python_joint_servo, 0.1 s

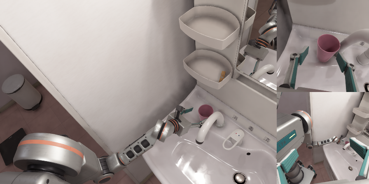R joints 81 24 -26 102 -89 109 -67, 378 -49 679, -31 86 -40, 86 44 26, 144. L joints 0 4 28 111 148 70 -2, 523 623 111, 60 57 -56, 68 -73 -2, 85. Torso joints 360. Camera 507 50 1157, -23 56 -79, 97 8 -22
right.servo_j([1.412, 0.413, -0.446, 1.776, -1.559, 1.895, -1.176])
right.gripper.move(0.144)
left.servo_j([0.004, 0.070, 0.484, 1.942, 2.575, 1.225, -0.031])
left.gripper.move(0.085)
torso.move(0.360)

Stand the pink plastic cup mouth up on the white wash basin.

left.servo_j([-0.002, 0.082, 0.473, 2.078, 2.506, 1.439, -0.109])
